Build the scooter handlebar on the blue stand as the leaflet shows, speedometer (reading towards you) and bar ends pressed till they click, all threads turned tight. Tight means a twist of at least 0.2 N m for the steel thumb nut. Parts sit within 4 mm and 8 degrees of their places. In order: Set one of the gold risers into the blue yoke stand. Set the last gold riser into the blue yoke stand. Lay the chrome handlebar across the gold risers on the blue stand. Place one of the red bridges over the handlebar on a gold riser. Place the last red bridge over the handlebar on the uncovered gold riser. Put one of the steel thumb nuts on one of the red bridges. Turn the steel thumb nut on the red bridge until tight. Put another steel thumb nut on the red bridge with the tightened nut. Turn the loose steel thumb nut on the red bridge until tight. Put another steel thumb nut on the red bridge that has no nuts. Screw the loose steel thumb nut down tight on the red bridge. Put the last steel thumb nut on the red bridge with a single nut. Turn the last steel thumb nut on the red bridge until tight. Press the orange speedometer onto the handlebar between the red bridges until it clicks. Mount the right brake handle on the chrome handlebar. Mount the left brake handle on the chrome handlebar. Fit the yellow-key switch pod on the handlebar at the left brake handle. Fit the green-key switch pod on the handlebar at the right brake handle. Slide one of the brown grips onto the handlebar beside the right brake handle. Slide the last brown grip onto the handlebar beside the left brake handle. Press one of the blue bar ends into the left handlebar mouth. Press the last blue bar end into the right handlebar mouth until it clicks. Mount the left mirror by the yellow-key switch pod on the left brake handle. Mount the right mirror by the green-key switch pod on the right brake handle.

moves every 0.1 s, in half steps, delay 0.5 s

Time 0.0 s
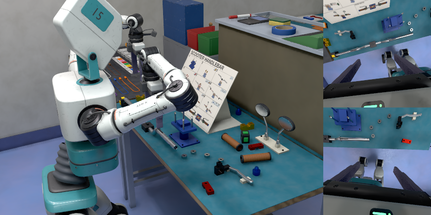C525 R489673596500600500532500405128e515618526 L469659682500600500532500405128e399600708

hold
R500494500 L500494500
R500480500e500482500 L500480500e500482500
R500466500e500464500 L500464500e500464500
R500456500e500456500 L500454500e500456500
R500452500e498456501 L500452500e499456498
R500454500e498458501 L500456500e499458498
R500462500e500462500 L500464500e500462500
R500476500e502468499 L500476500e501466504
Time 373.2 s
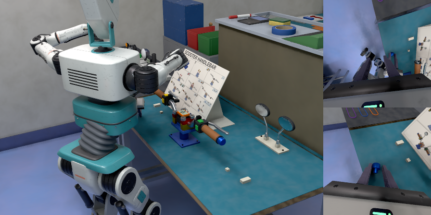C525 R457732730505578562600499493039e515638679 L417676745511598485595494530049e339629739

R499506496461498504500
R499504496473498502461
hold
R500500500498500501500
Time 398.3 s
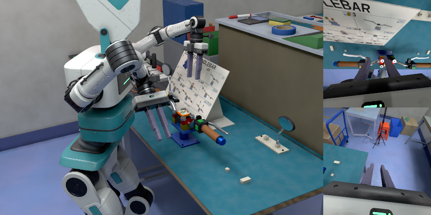C525 R498672553530572437412497453026e471587531 L536668695490598485561494421049e491629755

hold
hold
hold
hold
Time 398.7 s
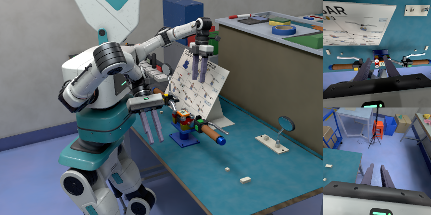C525 R492672548525572435408497460026e462587528 L540668686489598486554494416049e501629749

L514508491503502497485
L531520479504504494500
L550532467507506489500
L562540458511508484500
L569544454513510481500
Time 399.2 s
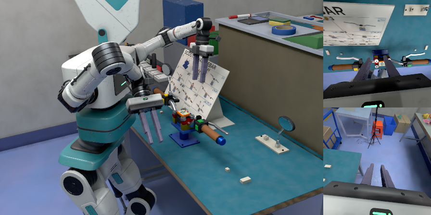C525 R492672547525572435408497461026e461587528 L540668686489598486554494416049e502629749

L573544453512512479500
L575546452513514477500
L577546452515514474500e542496448
L577546452512512473500e539502447
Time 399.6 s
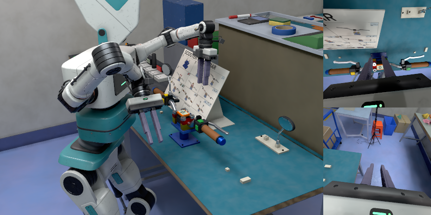C525 R492672547525572435408497461026e461587528 L547672682493599489551494414034e507628745

L577544452512514473500e536508448
L577544452512514473500
L578544449511514471500
L576544450510514472500
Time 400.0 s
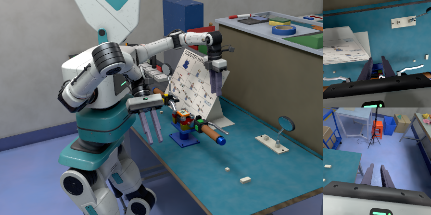C525 R492672547525572435408497461026e461587528 L564683670509600501541497409034e520628731

L576544450510514472500
L576544450510514472500
L576544450508514472500
L576544450506512473500
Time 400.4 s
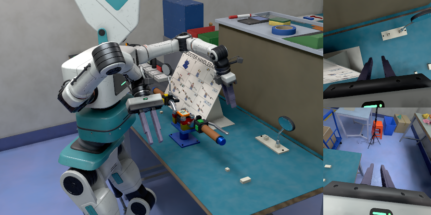C525 R492672547525572435408497461026e461587528 L581693659529595509531499405034e528631718

L574544448506512475500
L570542450505512477500
L563538456504510480500
L550528467501506485500
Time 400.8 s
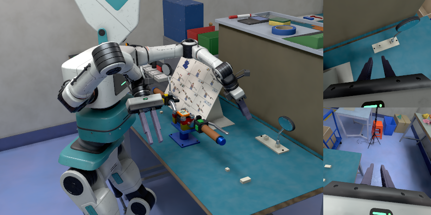C525 R492672547525572435408497461026e461587528 L598703648548587512521502402034e533636705

L532520477501504489500
L517510488
hold
hold
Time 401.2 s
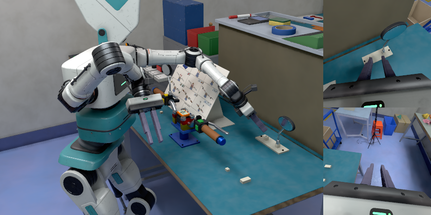C525 R492672547525572435408497461026e461587528 L614713637563577511513503401034e535643691

hold
hold
L511510503
L524524503502502499500
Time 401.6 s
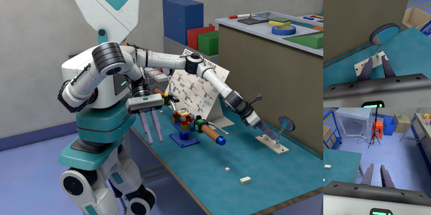C525 R492672547525572435408497461026e461587528 L620717632568572510511504401034e535646686

L528532503
L528532503502502499500
L524524503
L518518503
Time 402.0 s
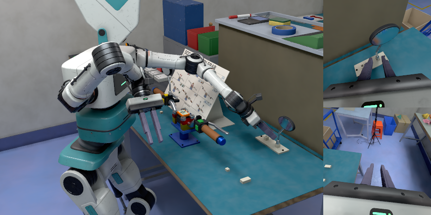C525 R492672547525572435408497461026e461587528 L620717632568572510511503401034e535646686

L511508501
hold
L500500500
L500500500500500500466
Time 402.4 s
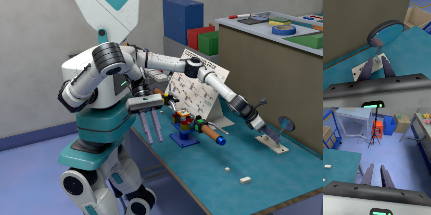C525 R492672547525572435408497461026e461587528 L626723633569572510509505401034e534650681

hold
hold
hold
hold
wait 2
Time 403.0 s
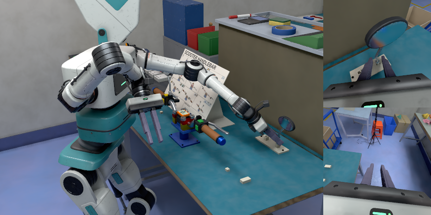C525 R492672547525572435408497461026e461587528 L628725633569572510509505401034e534651679

L500490500
L500480500
L500468500
L500458500
L498474501
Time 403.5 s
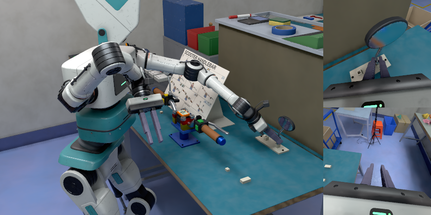C525 R492672547525572435408497461026e461587528 L628725633569572510509504401015e534651679

L500482500
L500486500
hold
hold
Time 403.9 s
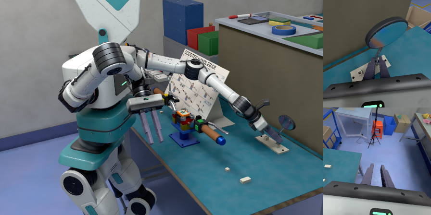C525 R492672547525572435408497461026e461587528 L628720633569572510509504401015e535648681

hold
L483490499
L462478500498500501500
L439464501
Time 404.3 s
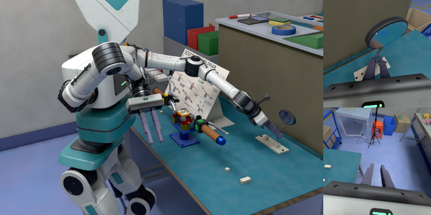C525 R492672547525572435408497461026e461587528 L628717633569572510509505401015e535647682

L422456500499498503500
L414452501
L410450500499500503500
L409450498497500503500
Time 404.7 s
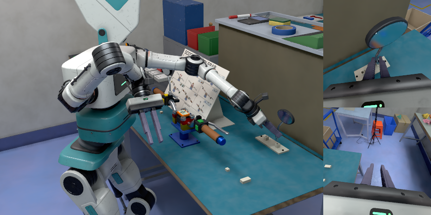C525 R492672547525572435408496461026e461587528 L624715633569572509509504401015e535645686

L409450498
L410452500499498504500
L408452501499498504500
L407452499497498503500
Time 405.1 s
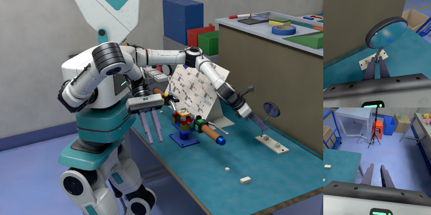C525 R492672547525572435408496461026e461587528 L608706633568572509509503400015e535640694

L407454499497498503500
L407454499497496505500
L405456500497496505500
L405458498497498503500e501466489
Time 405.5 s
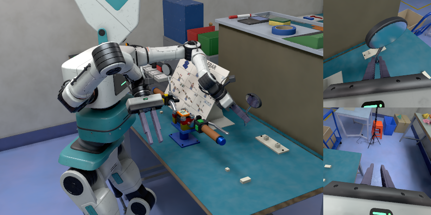C525 R492672547525572435408496461026e461587528 L585693633567574507509501400015e534633702

L405462498495498504500e497444484
L405470498496498506500e492428477
L411482500496498508500e487424475
L439504499497498505500e490444476
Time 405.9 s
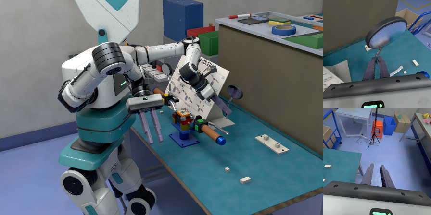C525 R492672547525572435408496461026e461587528 L565683633565576506511499401015e533628703

L468520498e495470478
L487518498e498484488
L496506499499500503500
L500500500
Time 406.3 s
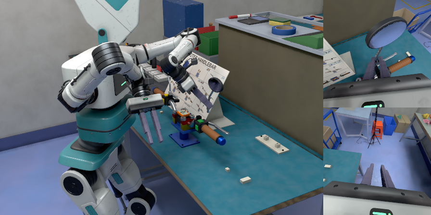C525 R492672547525572435408496461026e461587528 L547677633564577504512495401015e533618700

hold
hold
hold
hold
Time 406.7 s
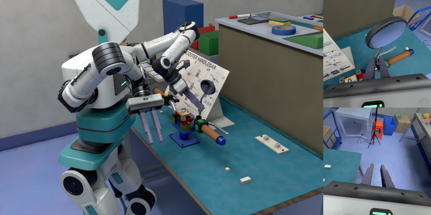C525 R492672547525572435408496461026e461587528 L540680633562578504513495401015e531610696

L499500498500502500500
L497502497503504503500
L496506495504506505500
L498506494503506503500
L499506498
L497508499501500502500
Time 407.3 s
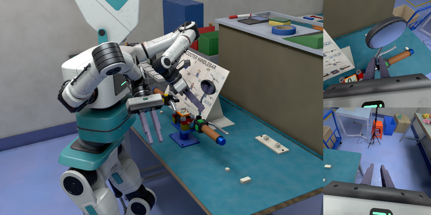C525 R492672547525572435408496461026e461587528 L540680633562579503512494401015e531610696

L498508501
L500508500
L499506498
hold
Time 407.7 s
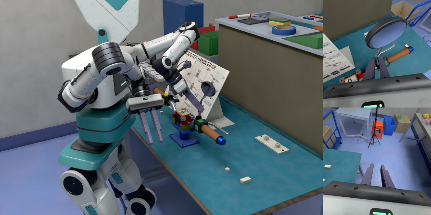C525 R492672547525572435408496461026e461587528 L540681632560580503509497400015e531610696

L500500500
hold
L500500500
L500504500
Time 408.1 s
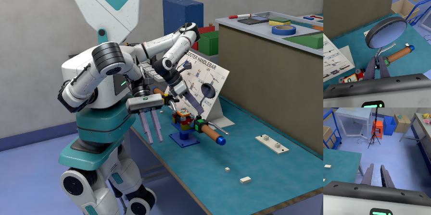C525 R492672547525572435408497461026e461587528 L539683632559581503509498400015e532611695

L500510500500502500500
L500512500
L500512500
L500512500502500499500
L498510501505500496500
L500506500507500496500
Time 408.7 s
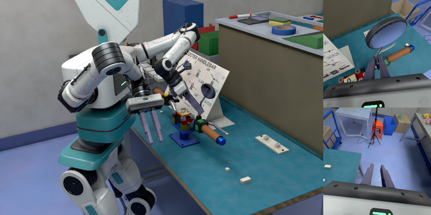C525 R492672547525572435408497461026e461587528 L539683632559581503509497400015e532612695

L500504500
hold
hold
L500500500500500500500
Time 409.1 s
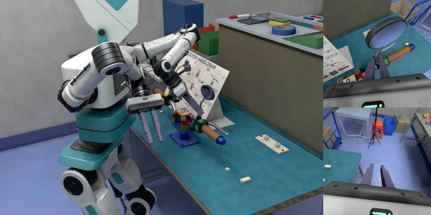C525 R492672547525572435408497461026e461587528 L539685631560580503507498400015e532613693

hold
hold
hold
L500500500500500500511
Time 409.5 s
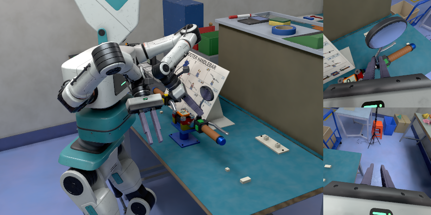C525 R492672547525572435408496461026e461587528 L539685631562578505507500400015e532612692

hold
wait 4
L496496501
L485484501
L474468498e492472488
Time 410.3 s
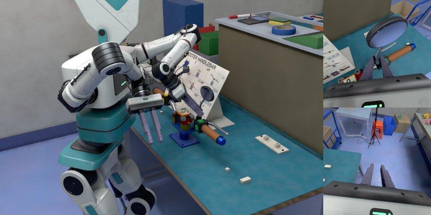C525 R492672547525572435408497461026e461587528 L539685631562578505507500400026e532612691

L461452496e481446481
L452440495501500502540e468426481
L448434494501500502540e460418482
L453440497500498500540e466436486
L463456497500498500540e478464490
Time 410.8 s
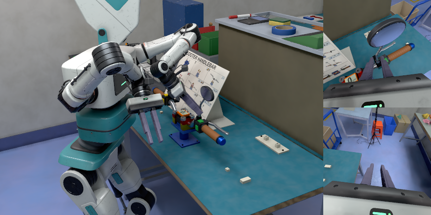C525 R492672547525572435408496461026e461587528 L536681631562578505507500400026e531609690

L479472499501500502540e488482496
L491486499501500502539
L498498501500500500500
hold
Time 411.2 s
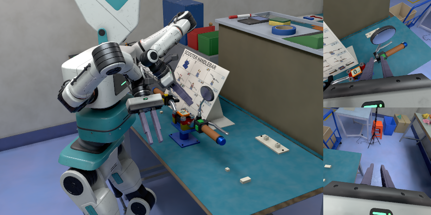C525 R492672547525572435408497461026e461587528 L525668630562578505508500400026e524593686

hold
hold
hold
B497500500
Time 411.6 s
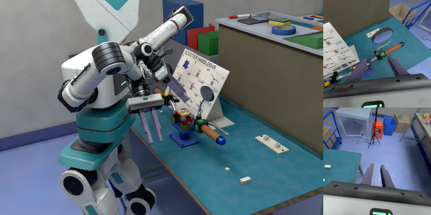C525 R492672547525572435408497461026e461586528 L522664630561579505508500400080e522591686

B486500500
B471500500
B460500500
B459500500
B467500500
B483500500
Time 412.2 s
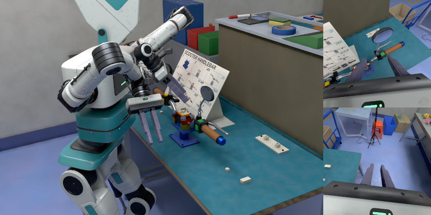C525 R490673548525572435408496461026e459587528 L520664631561579505508501400080e520591687

hold
hold
hold
hold
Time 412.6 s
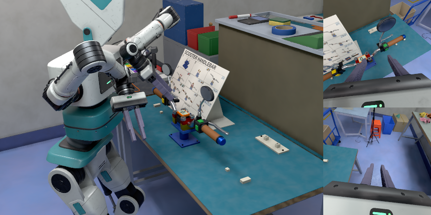C525 R474672554525571435408497461026e443586534 L504664637562579505508500400080e505591692

hold
L502500499
hold
hold
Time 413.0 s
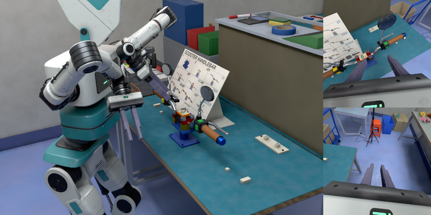C525 R474672554525572435408496461026e442586534 L504664637561579505508501400080e504591692

hold
hold
hold
hold
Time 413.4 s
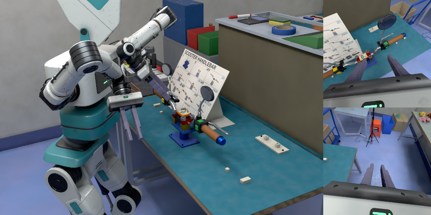C525 R473672554525572435408496461026e443587534 L504664637561579505508501400080e504591692

hold
hold
hold
hold
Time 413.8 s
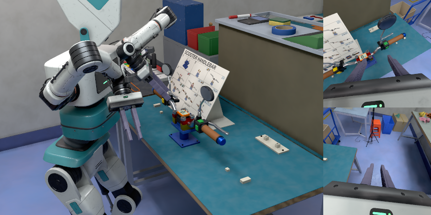C525 R473672554525572435408497461026e443587534 L503664637561579505508501400080e504591692

hold
hold
hold
hold
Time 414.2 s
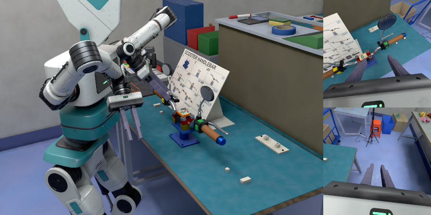C525 R473672554525572435408497461026e443587534 L503664637561579505508501400080e504591692

done
